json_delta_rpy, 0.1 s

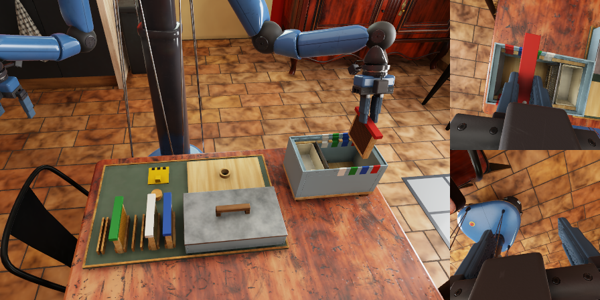R 364 -376 202, 0 0 -100, 0 -100 0, 94. L 374 724 283, 42 8 -90, 20 -98 1, 21. Base. Camera 1110 353 843, -71 -4 -70, -8 100 2

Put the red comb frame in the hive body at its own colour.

{"left": {"position": {"x": -5.0, "y": 10.6, "z": -2.7}, "grip": 0.00}}
